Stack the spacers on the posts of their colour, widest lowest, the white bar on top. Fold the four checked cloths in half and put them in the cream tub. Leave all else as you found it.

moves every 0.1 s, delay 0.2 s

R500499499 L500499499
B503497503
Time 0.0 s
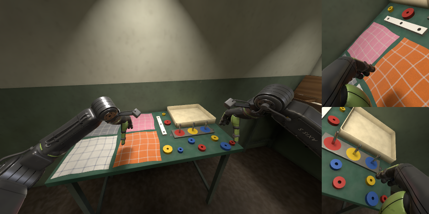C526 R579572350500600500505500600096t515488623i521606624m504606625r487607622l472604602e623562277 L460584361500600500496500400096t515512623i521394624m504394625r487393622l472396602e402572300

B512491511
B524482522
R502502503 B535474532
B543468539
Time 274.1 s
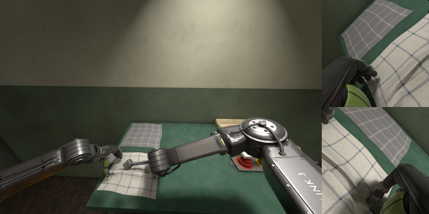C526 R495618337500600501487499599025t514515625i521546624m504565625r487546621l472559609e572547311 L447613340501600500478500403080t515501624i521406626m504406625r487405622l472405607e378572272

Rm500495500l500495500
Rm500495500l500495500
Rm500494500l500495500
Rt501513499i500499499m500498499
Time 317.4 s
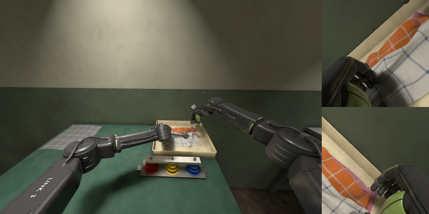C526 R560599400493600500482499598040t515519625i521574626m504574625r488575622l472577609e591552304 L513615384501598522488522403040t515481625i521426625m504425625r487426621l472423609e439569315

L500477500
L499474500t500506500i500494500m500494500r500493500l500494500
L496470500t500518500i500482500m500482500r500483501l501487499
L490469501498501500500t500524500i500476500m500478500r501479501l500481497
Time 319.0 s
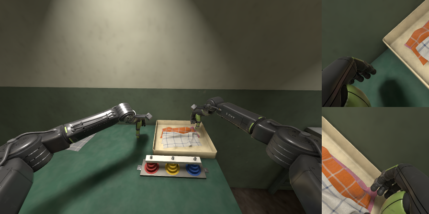C526 R560598400493600500482499598040t515519625i521574626m504574625r488575622l472577609e591551304 L469596384502600507482507402090t515506624i521401626m504401625r487400622l473402606e406558305

L470499499497501500500
L473499499498501500500
L478499499498501500500
L483500499498500500500
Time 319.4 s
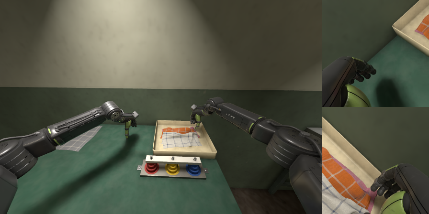C526 R560599400493600500482499598040t515519625i521574626m504574625r488575622l472577609e591552304 L456597383502600502481503402090t515506624i521401626m504401625r487400622l473402606e400559300

L491499499
hold
hold
hold
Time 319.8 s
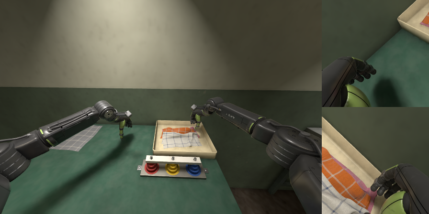C526 R560599400493600500482499598040t515519625i521574626m504574625r488575622l472577609e591552304 L451597383502600500481501402090t515506624i521401626m504401625r487400622l473402606e398559299

hold
hold
L501499499
hold
L501499498
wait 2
L508498499499500500500t500493500i500505500m500506500r500506500l500506502
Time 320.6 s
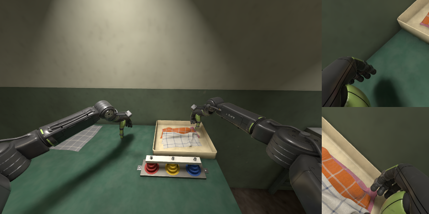C526 R560599400493600500482499598040t515519625i521574626m504574625r488575622l472577609e591552304 L451597383502600500481501402090t515506624i521401626m504401625r487400622l473402606e398559299

L516498500t500487500i500512500m500512500r500512500l500511503
L523497500498499501500t500488500m500512500r500512500l500512503
L528497499497499501500t500488500i500510500m500512500r500512500l499511500
L533496499497499501500t500488500i500511500m500512500r500512500
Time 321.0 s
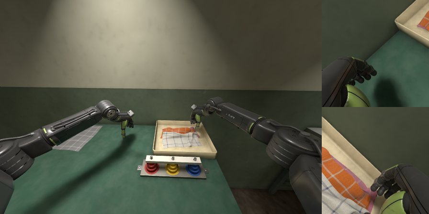C526 R560599400494600500482499598040t515519625i521574626m504574625r488575622l472577609e591552304 L456597383502600499481500402072t515497624i521409626m504409625r487409622l473413610e402559302

L535496500497498501500t500489500i500511500m500512500r500511500
L539496500496498501500t500497500i500509500m500505500r500505500l500500499e531493517
L541496500496498501500t500498500m500503500r500503500l500501500e536491517
L543496500496498501500t500499500m500501500r500502500
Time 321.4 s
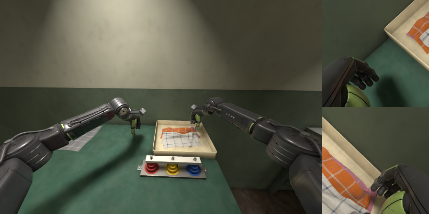C526 R560599400494600500482499598040t515519625i521574626m504574625r488575622l472577609e591552304 L472596383501600493484493402044t515483624i521423626m504424625r487423622l472422609e413557309

L544496499496498501500t501487498i500506499m500505499
L544496499496498501500t500497500i500503500m500502500
L544496500496499501500i500499500m500499500
L543498500497499501500t500505501m500498500
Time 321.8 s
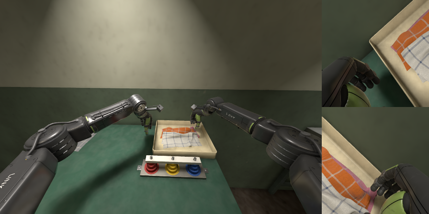C526 R560599400493600500482499598040t515519625i521574626m504574625r488575622l472577609e591551304 L489594383500599487486487402035t515477624i521428625m504427625r487425622l472423609e431554315

L540503500497498501500m500499500
L531514500t500501500
L522524500499499500500e525508499
L512527500
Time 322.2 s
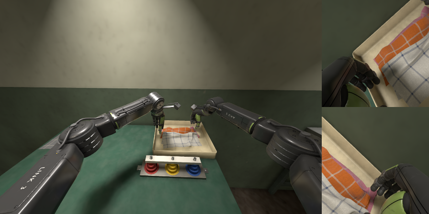C526 R560599400493600500482499598040t515519625i521574626m504574625r488575622l472577609e591551304 L507595383499598481489481402040t515481625i521426626m504426625r487425622l472423609e449554316

L506526499
L502523499
L502518499500500500500
L501509499
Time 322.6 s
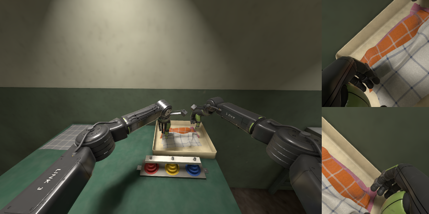C526 R560599400493600500482499598040t515519625i521574626m504574625r488575622l472577609e591552304 L512607383499598480489480403040t515481624i521425626m504426625r487425622l472423609e453559316

hold
hold
L498499499
hold
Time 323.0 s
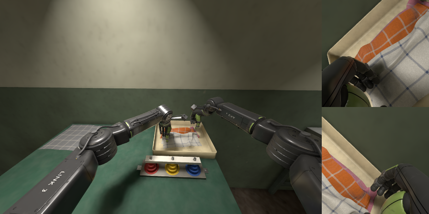C526 R560599400493600500482499598040t515519625i521574626m504574625r488575622l472577609e591552304 L513611383498598480489480403040t515481624i521425626m504426625r487425622l472423609e454560316

hold
L498499499
hold
L498499499
hold
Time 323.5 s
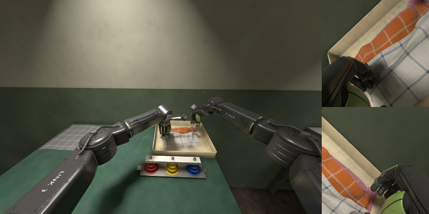C526 R560599400493600500482499598040t515519625i521574626m504574625r488575622l472577609e591552304 L512611384498598480490480403040t515481624i521425626m504426625r487425622l472423609e454560316

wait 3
L499501499
L499503500
L499503500
L499502500
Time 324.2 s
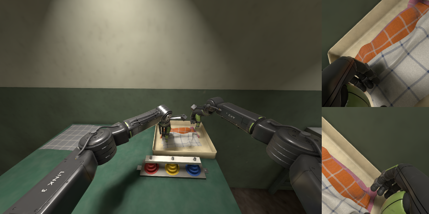C526 R560599400493600500482499598040t515519625i521574626m504574625r488575622l472577609e591552304 L512612384499598480489480403040t515481624i521425626m504426625r487425622l472423609e454561316

L499502499
L499501499
hold
L499500499
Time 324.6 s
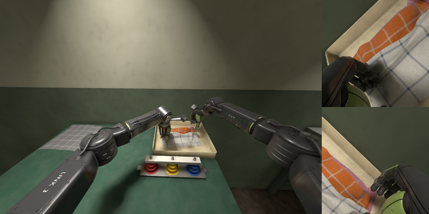C526 R560599400493600500482499598040t515519625i521574626m504574625r488575622l472577609e591552304 L512613384498598480489480403040t515481624i521425626m504426625r487425622l472423609e454562316

L499500500
L498499502
L498499502
L498499503
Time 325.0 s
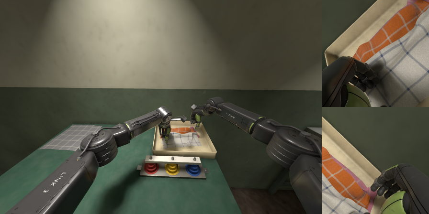C526 R560599400493600500482499598040t515519625i521574626m504574625r488575622l472577609e591552304 L512614385498598480490480403040t515481624i521425625m504426625r487425622l472423609e455562316

L498500503
L499500503
L499500503
L498499504
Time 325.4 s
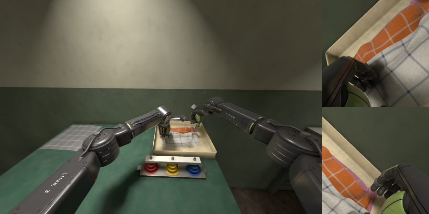C526 R560599400493600500482499598040t515519625i521574626m504574625r488575622l472577609e591552304 L512614387498598480489480403040t515481624i521426625m504426625r487425622l472423609e457562316

L498499504
L498500502
L499500501
L498500501
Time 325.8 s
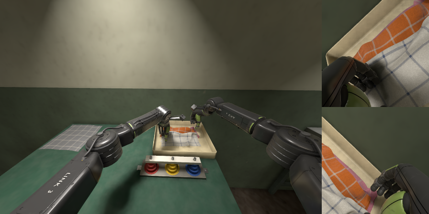C526 R560599400493600500482499598040t515519625i521574626m504574625r488575622l472577609e591552304 L511614388498598480489480403039t515481624i521426625m504426625r487425622l472423609e459562315

hold
hold
Li501498500
hold
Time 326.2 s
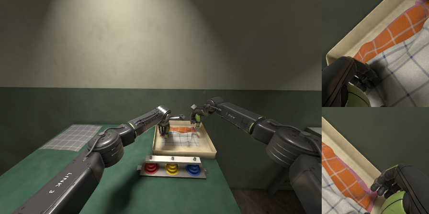C526 R560599400493600500482499598040t515519625i521574626m504574625r488575622l472577609e591552304 L511614389499598480489480403039t515481624i521427625m504426625r487425622l472423609e460562315

L499498498
L499496498
L499493498501500499500t500488500i500511500m500512500r500512500l500512500
L499491497503500499500
L499489495506499500500t500489500i499512500m500511500r500511500l500512500
L500489493508499500500t501491498i499504499m500502499r500505500
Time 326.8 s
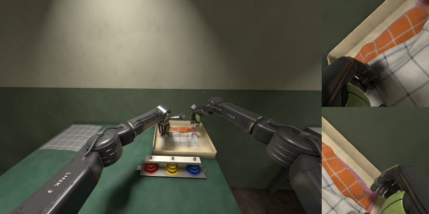C526 R560599400493600500482499598040t515519625i521574626m504574625r488575622l472577609e591552304 L511613389499598482489482402023t515472625i522434625m504435625r487434622l472432609e457561316

L500491490509499499500t500498500i500503500m500502500r500502500l500502500
L500495487509499499500t501490497i500506499m500504499
L500498485509499499500t499502501i500501501m500501501
L501500484509499499500t500492497i500504498m500502499
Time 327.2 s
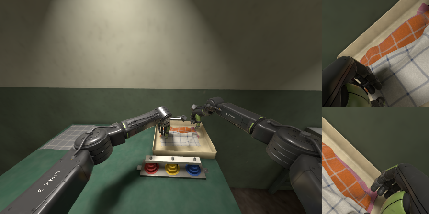C526 R560599400493600500482499598040t515519625i521574626m504574625r488575622l472577609e591552304 L512609386500600495491495400010t516465624i521440625m504439625r487439622l472437609e448561316

L501502486509499500500t499505501i500497500m500499500
L501505488509499500500m500499500e491503499
L500507491507499499500e493504499
L499507493506500499500i500499501e494506499
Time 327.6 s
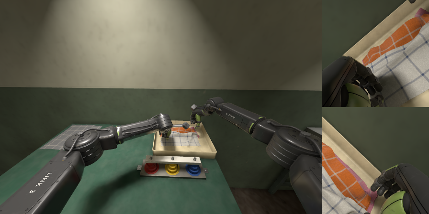C526 R560599400493600500482499598040t515519625i521574626m504574625r488575622l472577609e591552304 L512611381500600510493510401010t515465623i521440625m504440625r487439622l472436609e441562316

L500507495504500500500t500501501e497504499
L500506497e499504499
L500503499
hold
